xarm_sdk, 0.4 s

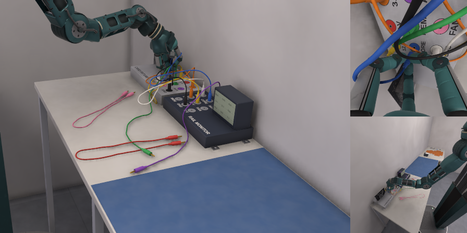R 638 -88 85, 40 1 -92, -47 86 -19, 7, tips 0 -13 152, 9 5 151, -10 6 153. Base. Camera -589 -1072 677, 71 54 -45, 63 -77 6
arm.set_servo_cartesian([638.5, -88.2, 85.0, -168.0, 20.5, -147.3])
arm.set_gripper_position(39)
arm.move_thumb(0.0, -12.7, 152.5)
arm.move_index(9.2, 5.3, 150.5)
arm.move_middle(-10.3, 6.0, 152.6)
base.move(0.0, 0.0, 0.0)

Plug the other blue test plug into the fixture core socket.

arm.set_servo_cartesian([638.6, -87.8, 77.7, -168.0, 20.5, -147.3])
arm.set_gripper_position(0)
arm.move_thumb(0.0, -1.3, 146.5)
arm.move_index(-0.9, -0.7, 144.5)
arm.move_middle(5.7, -3.0, 143.6)
